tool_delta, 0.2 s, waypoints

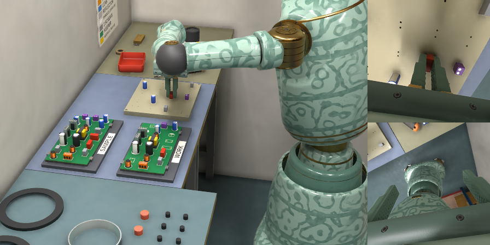R 173 652 2010, 0 100 0, 39 0 92, 110. L -31 938 1788, 0 100 0, 98 0 -19, 10. Base. Camera 953, 0 51 86, 100 -1 0

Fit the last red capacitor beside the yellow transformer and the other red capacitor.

R500500500 L500501492500500500490 B500500500
